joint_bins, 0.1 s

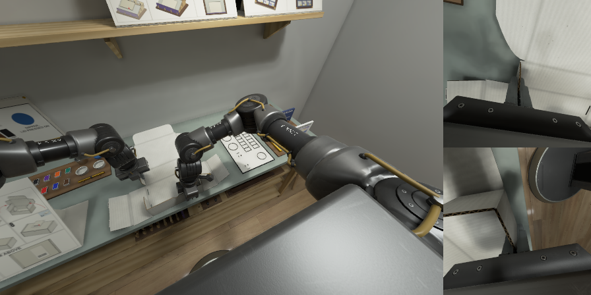R joints 80 10 -107 101 -62 -12 87, 430 -11 21, -2 20 -98, -100 -3 1, 3. L joints 91 15 -116 85 -62 -8 -18, 593 155 55, 19 3 -98, 5 -100 -2, 2. Torso joints 777. Base. Head -25 48. Camera 120 -32 651, 61 -28 -74, -42 -91 0

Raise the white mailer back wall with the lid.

128 128 128 128 128 128 128 0 127 130 127 140 129 113 137 0 128 128 128 128 128 128
